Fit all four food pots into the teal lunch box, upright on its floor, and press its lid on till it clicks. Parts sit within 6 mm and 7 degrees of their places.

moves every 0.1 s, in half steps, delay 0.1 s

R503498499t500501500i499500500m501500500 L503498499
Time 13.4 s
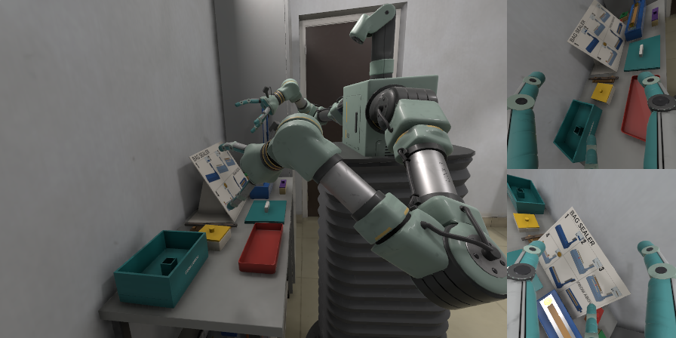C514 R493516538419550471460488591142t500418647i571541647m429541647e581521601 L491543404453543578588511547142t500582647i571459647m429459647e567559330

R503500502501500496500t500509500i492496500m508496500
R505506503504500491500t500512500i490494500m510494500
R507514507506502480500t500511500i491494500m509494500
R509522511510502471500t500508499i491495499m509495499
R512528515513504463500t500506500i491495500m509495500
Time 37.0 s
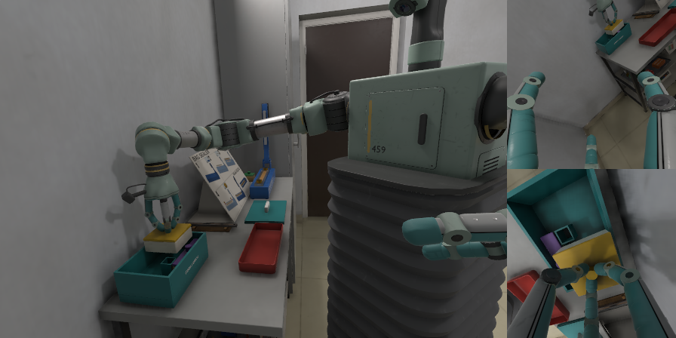C514 R436579412501600500456500590011t500487646i511507646m488507646e477525469 L541543299417543536544510589142t500582647i571459647m429459647e647559283

R501510503
R502510501
R502510501
R502510501
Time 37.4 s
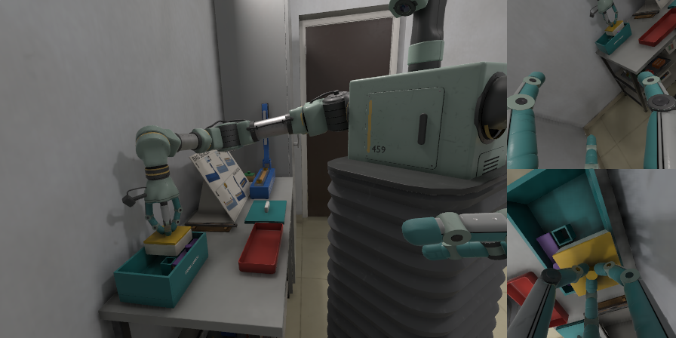C514 R435581412501600500456500590011t500487646i511507646m488507646e477527469 L541543299417543536544510589142t500582647i571459647m429459647e647559283

R502510501
R503510499
R502510501
R503510502
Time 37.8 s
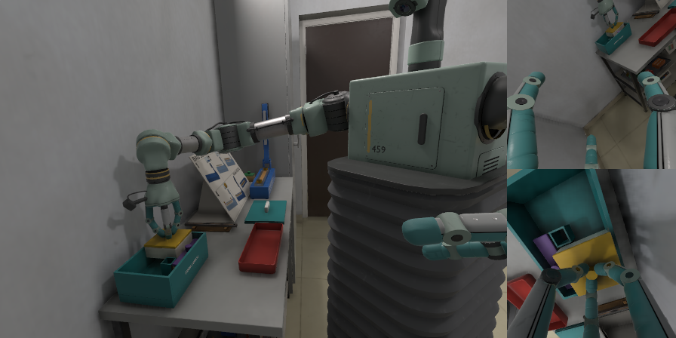C514 R435584412501600500456500590011t500487646i511507646m488507646e477528468 L541543299417543536544510589142t500582647i571459647m429459647e647559283

R503510502i475488482m526488482
R503510502
R502510501
R502510501
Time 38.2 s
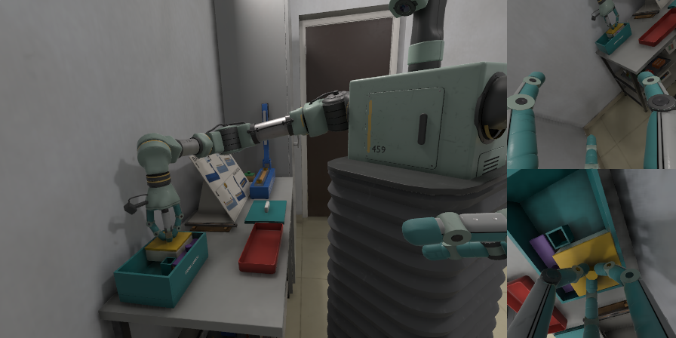C514 R435586412501600500456500590011t500488646i511507646m488507646e477529469 L541543299417543536544510589142t500582647i571459647m429459647e647559283

R502510501
R502510501
R502510501
R502510501
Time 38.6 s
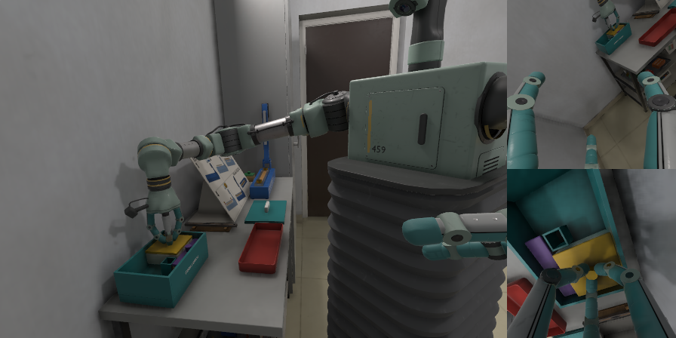C514 R435589412501600500456500590011t500488646i511507646m488507646e478530468 L541543299417543536544510589142t500582647i571459647m429459647e647559283

R502512501
R502510501
R502506501
R502496501
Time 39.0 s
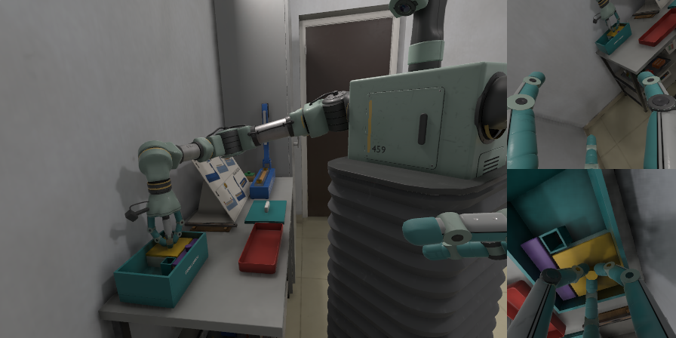C514 R435590412501600500456500590011t500488646i511507646m488507646e478531468 L541543299417543536544510589142t500582647i571459647m429459647e647559283

hold
hold
hold
hold
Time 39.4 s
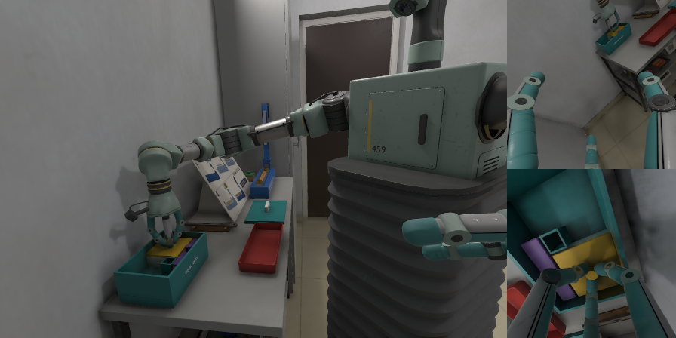C514 R435590412501600500456500590011t500488646i511507646m488507646e478531468 L541543299417543536544510589142t500582647i571459647m429459647e647559283

hold
Rt500519489i476489484m525489484
R503498502t500510495i488495493m513494493
Rt500499500i500500501m500500501
Rt500498500i501501500m499501500
Rt500497500i502501500m498501500
Rt500497499i503502499m497502499
Rt500495500i505503500m495503500
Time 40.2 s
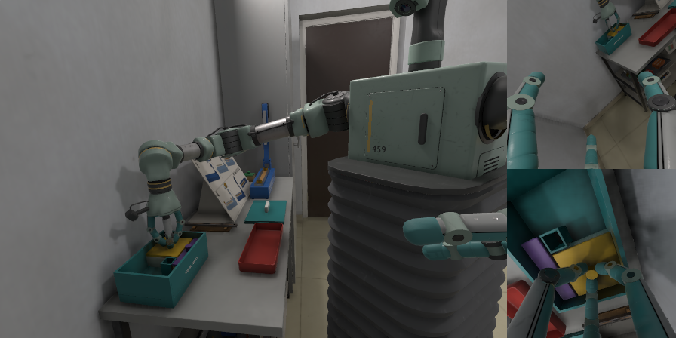C514 R435590412501600500456500590016t500484646i513508646m486509646e478531468 L541543299417543536544510589142t500582647i571459647m429459647e647559283

Rt500495500i506503500m494503500
Ri506503501
Rt500497501m496502501
Ri504502501m499500501
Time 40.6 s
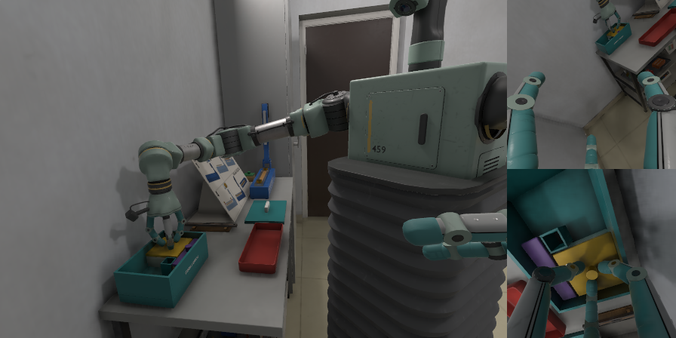C514 R436590412501600500456500590027t500479646i519511646m480512646e478531468 L541543299417543536544510589142t500582647i571459647m429459647e647559283

R506488506501502503500t500499500m499500500
R512470515504502505500t500503499i496498499m504497499
R526450532509502511500t500507497i491494496m508495496
R544436556514502519500t500510496i486492494m512493494
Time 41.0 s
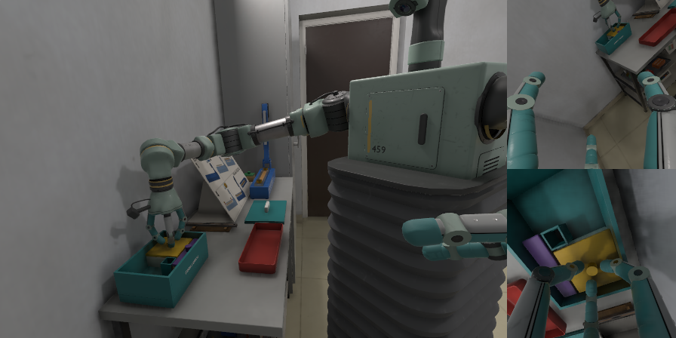C514 R437587414498600502457497590022t500481645i517510645m483509645e478529471 L541543299417543536544510589142t500582647i571459647m429459647e647559283

R561432577514506522500t500497501i502501501m498501501
R571430591510510524500
R574432598505514521500
R574434601501516520500
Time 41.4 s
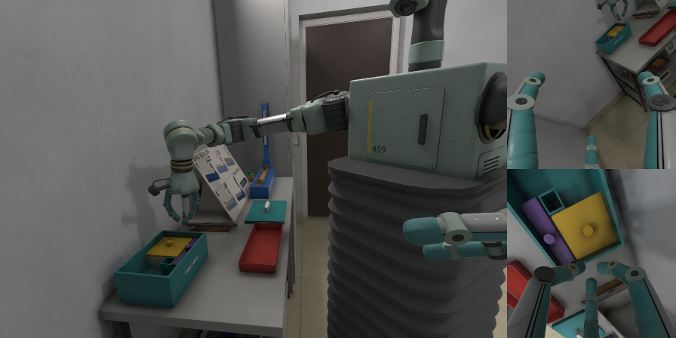C514 R447575428485598509462486592025t500479646i518510646m482510646e483522488 L541543299417543536544510589142t500582647i571459647m429459647e647559283

R572438604499520519500
R569440609500520522500
R563442615497520522500
R555444619490518522500
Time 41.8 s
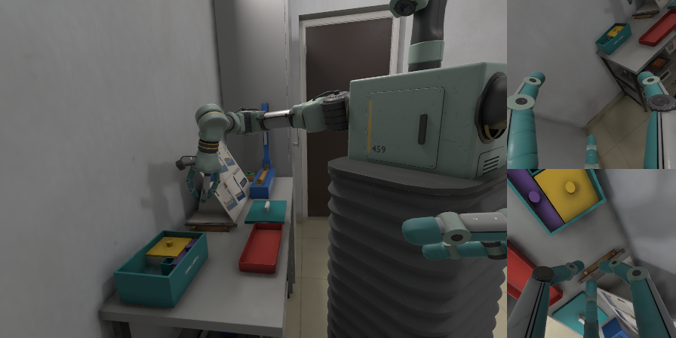C514 R458565446474596510475483595027t500479646i519511646m482510646e494516506 L541543299417543536544510589142t500582647i571459647m429459647e647559283

R544452621479514520500
R534458622469508518500
R524466608467504514500
R517472586467500509500
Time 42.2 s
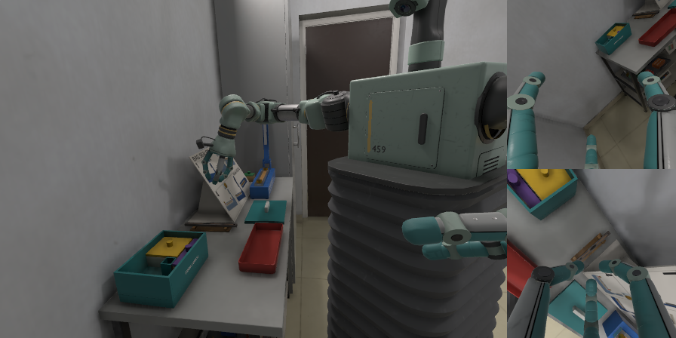C514 R464558465464593499482494598027t500479646i519511646m481510646e519507528 L541543299417543536544510589142t500582647i571459647m429459647e646560283

R509482554477500506500
R503490528
hold
hold
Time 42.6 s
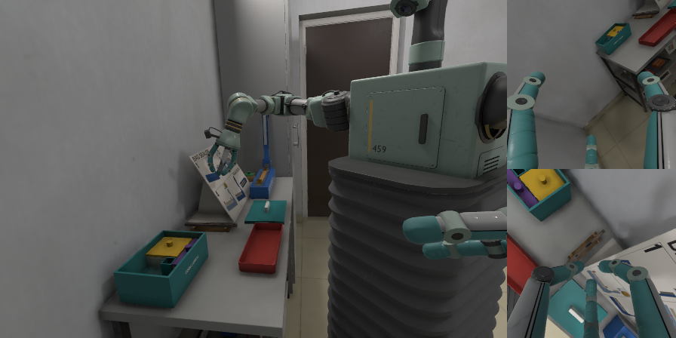C514 R464556472461592489482504598027t500479646i519511646m481510646e531503533 L541543299417543536544510589142t500582647i571459647m429459647e646559283

hold
R504496501
B500499499
B497493491
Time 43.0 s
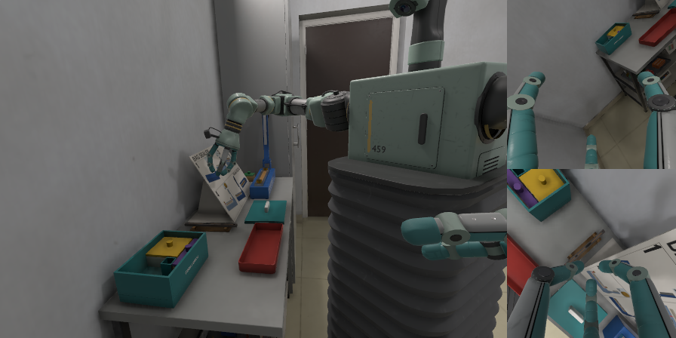C514 R465556472461592489482504598027t500479646i519511646m481510646e531503534 L541543299417543536544510589142t500582647i571459647m429459647e646559283

R502498501 B493483477
B488472460
R499504516497500501500 B484462446
B480453435
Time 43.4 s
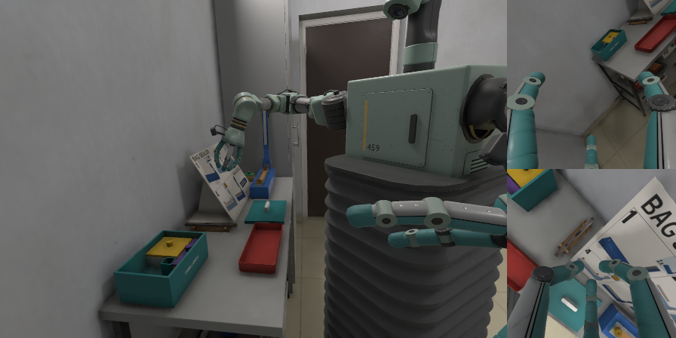C514 R471556495460592494492503600027t500479646i519511646m481510646e544502551 L529543315421542544552510585142t500582647i571459647m429459647e632559290

B477448428
B475446425
R505494496 B476447426
B478451430
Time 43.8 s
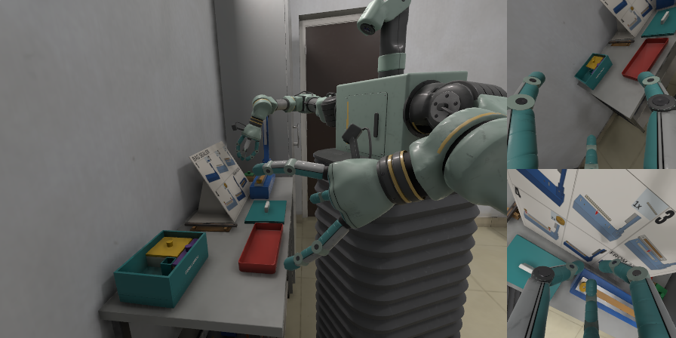C514 R490557546460591501513505599027t500479646i519511646m481510646e573502583 L510543358432543559569511572142t500582647i571459647m429459647e606559310

B480457438
B484465450
B489475465
B495486481
